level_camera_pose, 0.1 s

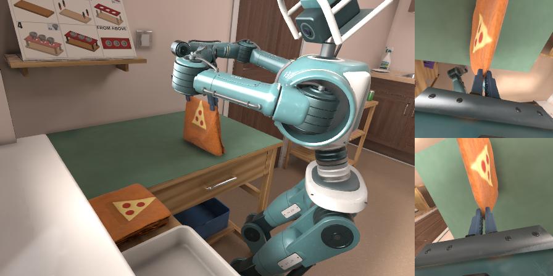R -56 302 1142, 20 96 17, -73 26 -63, 7. L 47 303 1026, 20 97 16, 74 -26 62, 7. Base. Camera 516, 3 39 92, 100 -7 0
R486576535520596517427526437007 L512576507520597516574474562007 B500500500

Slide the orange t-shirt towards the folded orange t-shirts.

R483580533521596518427527437004 L508580504521596517574473562006
